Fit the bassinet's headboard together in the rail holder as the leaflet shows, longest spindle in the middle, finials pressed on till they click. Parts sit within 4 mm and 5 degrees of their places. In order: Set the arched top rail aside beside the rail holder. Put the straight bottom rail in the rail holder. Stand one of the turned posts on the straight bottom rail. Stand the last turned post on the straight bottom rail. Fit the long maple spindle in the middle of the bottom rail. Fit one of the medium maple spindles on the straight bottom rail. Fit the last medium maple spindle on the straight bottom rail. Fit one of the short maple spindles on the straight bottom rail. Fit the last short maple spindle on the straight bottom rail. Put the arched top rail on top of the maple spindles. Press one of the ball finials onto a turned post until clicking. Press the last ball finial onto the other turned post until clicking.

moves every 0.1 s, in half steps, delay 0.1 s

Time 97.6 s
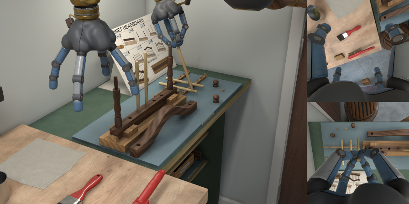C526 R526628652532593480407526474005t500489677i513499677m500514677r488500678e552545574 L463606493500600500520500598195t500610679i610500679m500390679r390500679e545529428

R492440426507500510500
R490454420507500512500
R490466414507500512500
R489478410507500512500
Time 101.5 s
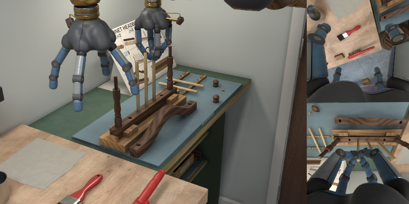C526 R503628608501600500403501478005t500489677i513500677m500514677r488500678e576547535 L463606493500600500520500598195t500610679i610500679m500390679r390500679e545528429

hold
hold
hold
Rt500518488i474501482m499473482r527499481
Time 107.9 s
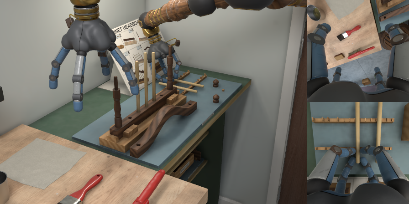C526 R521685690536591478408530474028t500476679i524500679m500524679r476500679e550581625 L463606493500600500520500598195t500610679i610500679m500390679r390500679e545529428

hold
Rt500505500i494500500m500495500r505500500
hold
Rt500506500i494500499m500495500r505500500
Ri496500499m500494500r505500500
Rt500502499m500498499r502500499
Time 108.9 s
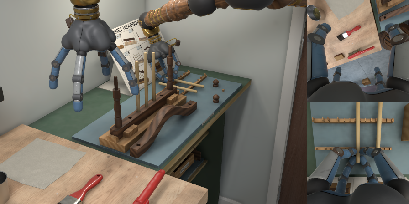C526 R521685690536591478408530473018t500481679i519501680m501518679r482500679e550581625 L463606493500600500520500598195t500610679i610500679m500390679r390500679e545529428

R508460498
R514452493i499498500m499498499r502501499
R520442491
R525432487r503502499
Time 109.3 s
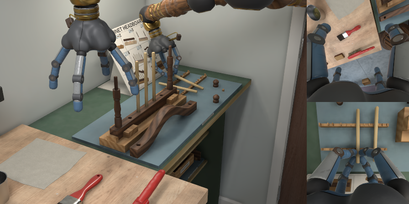C526 R523676690535591478408529474016t500482679i517500678m501518678r482499678e548576621 L463606493500600500520500598195t500610679i610500679m500390679r390500679e545529428

R533430484i498500499r502500499
R539434478
R545438474
R549446473
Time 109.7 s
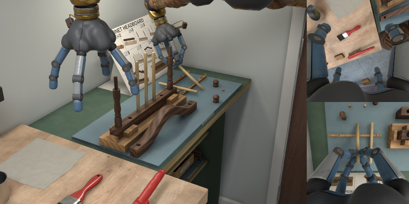C526 R529662686535591478408529474014t500483678i516500678m500517678r483500678e546568610 L463606493500600500520500598195t500610679i610500679m500390679r390500679e545529428

R553454473m500499500
R551464473
R543474478
R529484484t500504501i497500501m500498501r503500501
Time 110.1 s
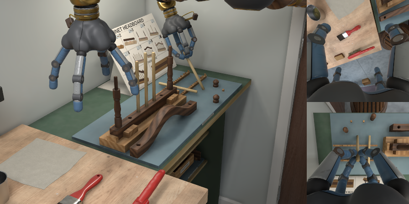C526 R539652679535591478408529474013t500483678i515500678m500516678r484500678e546562599 L463606493500600500520500598195t500610679i610500679m500390679r390500679e545529428

Rm500497501
Rt500504501i497500501m500497501
Rt500501499i498500499m500498499r502500499
R504500502t500502498i497500498m500497498r503500498
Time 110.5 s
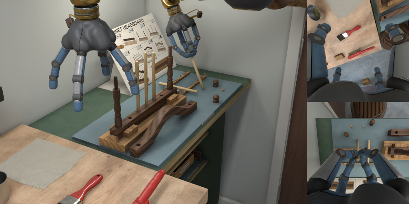C526 R543650677535591478408529474010t500486680i514500679m500515680r485500679e547561596 L463606493500600500520500598195t500610679i610500679m500390679r390500679e545529428

R506496500t500508494i489500492m500488492r511500493
R504490500t500517489i477500484m500476484r523500484
R500480498t500524483i466500474m500466474r534500474
R497466490t500524483i466500474m500465473r534500474
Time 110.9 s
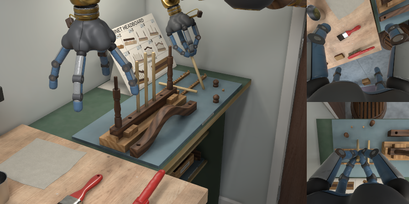C526 R543649677536591478408530473007t500487678i513500678m500514678r486500678e547560596 L463606493500600500520500598195t500610679i610500679m500390679r390500679e545529428

R493454478502500502500
R488444463502500504500
R481440445502500506500
R476440431504500506500t500523484
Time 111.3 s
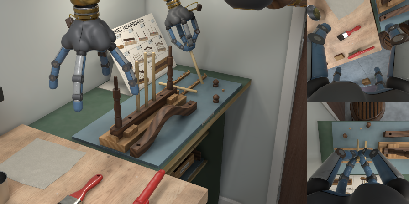C526 R541640672534592479408528474005t500488677i512500677m500513677r487500677e548554589 L463606494500600500520500598195t500610679i610500679m500390679r390500679e545529428

R472442423504500506500
R470448419504500506500
R470454417502500508500
R470460415502500508500
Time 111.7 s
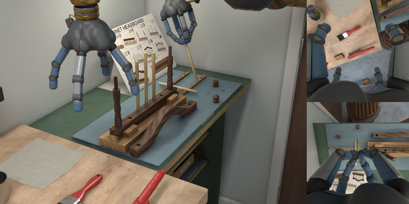C526 R534627655529594483406524475005t500488677i512500677m500513677r487500677e553546572 L463606493500600500520500598195t500610679i610500679m500390679r390500679e545529428

R467466414504500508500
R465474410504500506500
R465482406502500506500
R465488406502500508500
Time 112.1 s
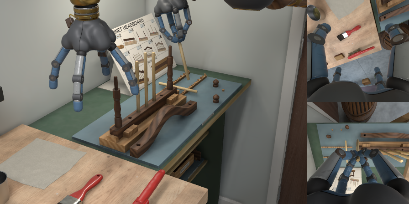C526 R526620636524596486405520476005t500488677i512500677m500513677r487500677e561540556 L463606493500600500520500598195t500610679i610500679m500390679r390500679e545528428

R465494408502500508500
R465496408502500508500
R465498408504500508500
R465498406504500508500
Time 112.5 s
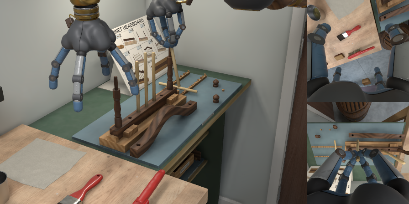C526 R517619615519598489404516476005t500488677i512500677m500513677r487500677e570539542 L463606493500600500520500598195t500610679i610500679m500390679r390500679e545528428

R465500406502500508500
R465498406503500510500
R463500406503500510500
R461500408505500510500e527518473
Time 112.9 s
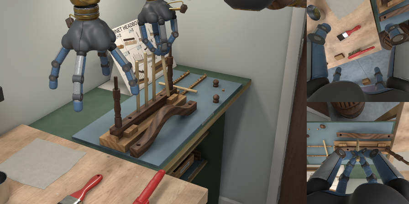C526 R509619594513599492403511477005t500488677i512500677m500513677r487500677e580540532 L463606493500600500520500598195t500610679i610500679m500390679r390500679e545528429

R456504416505500510500
R448508429505500510500
R441514449503500510500
R436520469503500510500
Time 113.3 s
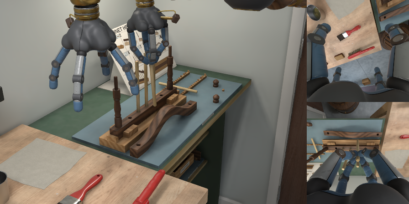C526 R498620575507600497403506477005t500488677i512500677m500513677r487500677e585543527 L463606493500600500520500598195t500610679i610500679m500390679r390500679e545528429

R439522489503500510500
R450520505502500508500
R465514512502500506500
R481508513
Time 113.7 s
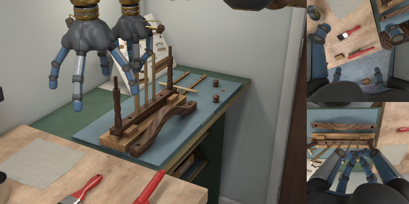C526 R485625571502600500403502477005t500488677i512500677m500513677r487500677e580547531 L463606494500600500520500598195t500610679i610500679m500390679r390500679e545528429

R493502510500500504500
hold
hold
hold
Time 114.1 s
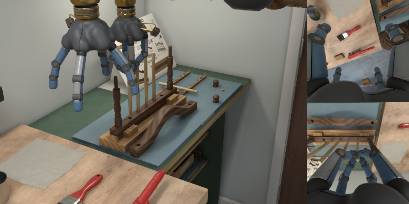C526 R481626572500600500403500477005t500488677i512500677m500513677r487500677e579548532 L463606493500600500520500598195t500610679i610500679m500390679r390500679e545528428

hold
R502502502
R500506502
R500510502
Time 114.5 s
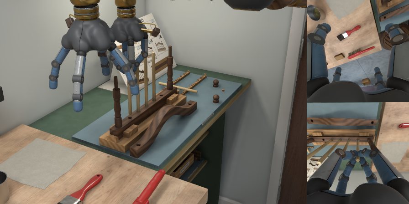C526 R481626572500600500403500477005t500488677i512500677m500513677r487500677e579549532 L463606493500600500520500598195t500610679i610500679m500390679r390500679e545528429

R500510504
R502506504
R502502502
R502504502
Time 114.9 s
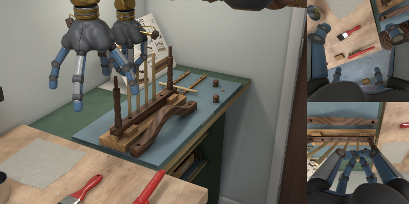C526 R481628573500600500403500477005t500488677i512500677m500513677r487500677e578550533 L463606493500600500520500598195t500610679i610500679m500390679r390500679e545528429

R502506502
R502510502
R502514502
R502520504
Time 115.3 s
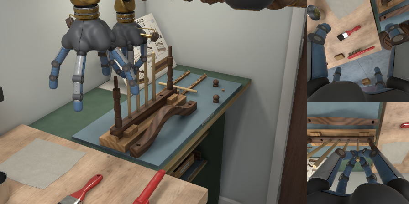C526 R480631573500600500403500477005t500488677i512500677m500513677r487500677e578551533 L463606493500600500520500598195t500610679i610500679m500390679r390500679e545528429

R502524504t500523485i466501475m501465473r533501475
R502524506
R502518506
R504508504
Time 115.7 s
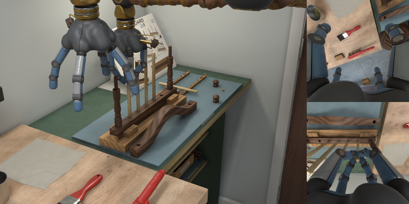C526 R480636573500600500403500477005t500488678i512500677m500513677r487500677e577554534 L463606493500600500520500598195t500610679i610500679m500390679r390500679e545528429

hold
hold
R502506500
Rt500517489i474500482m500472480r526500482
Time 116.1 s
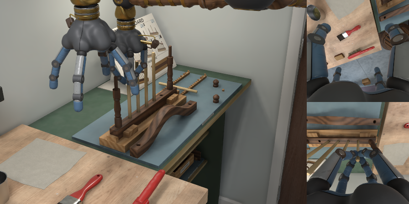C526 R480636573500600500403500477005t500488678i512500677m500513677r487500677e577554534 L463606493500600500520500598195t500610679i610500679m500390679r390500679e545528429

Rt500506497i490500495m500490495r509500495
Rt500499500i501500500m500501500r499500500
Rt500499500i501500500m500501500r499500500
Rt500498500i502500500m500502500r499500500
Rt500498499i502500499m500502499r498500499
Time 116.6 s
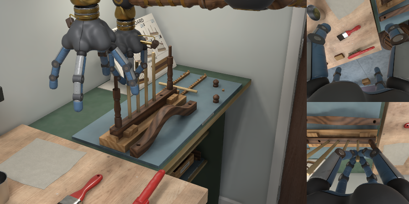C526 R480636573500600500403500477009t500486678i514500678m500515678r485500678e577554534 L463606493500600500520500598195t500610679i610500679m500390679r390500679e545529429

Rt500494500i506500500m500505500r494500500
R504496502t500492500i509500500m500508500r491500500
Rt500493501i507500501m500506501r493500501
Rr497500501
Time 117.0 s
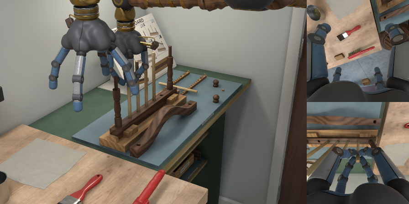C526 R480637573500600500403500477020t500480678i519500677m500520678r480500677e577554534 L463606493500600500520500598195t500610679i610500679m500390679r390500679e545528429

Ri502500501r499500501
R502492502m500501501
R502484502
R504468502
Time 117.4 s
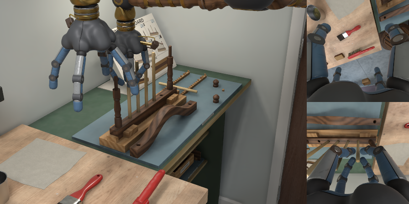C526 R480636573500600500403500477027t500477679i523500678m500523679r476500679e577554534 L463606493500600500520500598195t500610679i610500679m500390679r390500679e545528429

R504452502
R504434504
R506424508
R509422518498500498500
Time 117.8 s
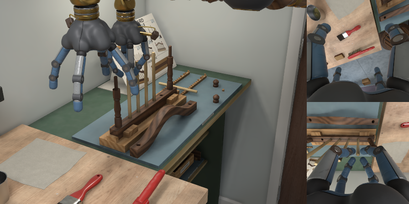C526 R480627573500600500403500477027t500477679i523500679m500524679r476500679e578549533 L463606493500600500520500598195t500610679i610500679m500390679r390500679e545528429

R512424531
R517436553498500496500
R522454569496500492500
R528474585495500490500
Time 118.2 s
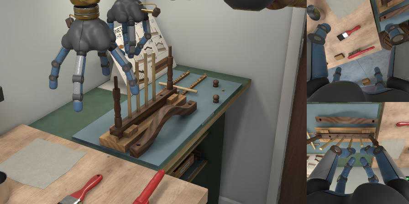C526 R483611580501600499403501477027t500477679i523500679m500524679r476500679e577540535 L463606493500600500520500598195t500610679i610500679m500390679r390500679e545528429

R531488597496500492500
R531506601496500492500
R533518600495500490500
R533530598493500488500
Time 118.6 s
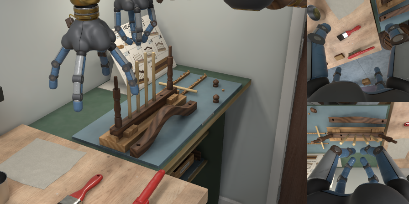C526 R488608599507600495403505477027t500477679i523500679m500524679r476500679e570536543 L463606494500600500520500598195t500610679i610500679m500390679r390500679e545528429

R531540595493500490500
R529552591495500490500e457536560
R529558587495500490500e459544562
R526564583495500490500
